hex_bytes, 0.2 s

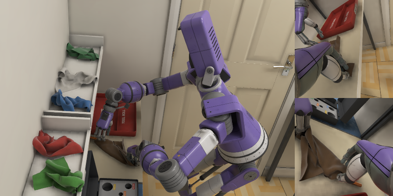R -102 1249 1336, 0 100 0, -41 0 -91, 31, tips 15 24 125, 21 70 126, 4 70 125, -13 70 122. L 63 1289 1204, 0 100 0, 55 0 -84, 6, tips 15 -35 124, 21 -55 125, 4 -56 125, -13 -51 122. Base. Camera 1305, 6 59 80, 100 -9 0

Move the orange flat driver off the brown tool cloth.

83181B84F8007FE7A2ACE800800800800800800800800800800800800800800800800800800EF1800800800800800800800800800800800800800800800
